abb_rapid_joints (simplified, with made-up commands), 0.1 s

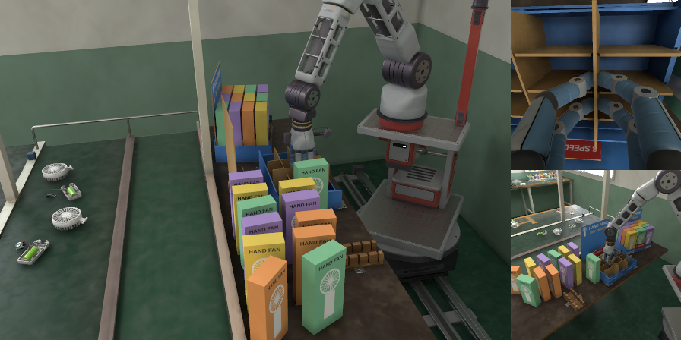R joints 20 33 115 -6 34 -55, 750 -178 92, -5 -4 -100, 76 65 -6, 0, tips 18 -6 146, 18 8 146, -18 7 146, -18 -7 146. Torso joints 381. Base. Camera 1988 414 834, -75 -46 -47, -50 86 -4
MoveAbsJ [19.7,33.4,115.0,-5.6,33.6,-55.4], v10, fine, tool0;
g_MoveTo 0.0;
Set_thumb [18.4,-6.5,146.3];
Set_index [18.4,7.8,146.3];
Set_middle [-18.4,7.2,146.2];
Set_ring [-18.4,-7.2,146.1];
Set_torso [380.6];
Set_base [0.0,0.0,0.0];

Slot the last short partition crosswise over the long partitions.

MoveAbsJ [19.7,35.2,115.1,-5.9,31.7,-55.1], v100, fine, tool0;
Set_thumb [18.4,-7.2,146.3];
Set_index [18.4,8.3,146.1];
Set_middle [-18.4,7.7,146.1];
Set_ring [-18.4,-8.0,146.0];
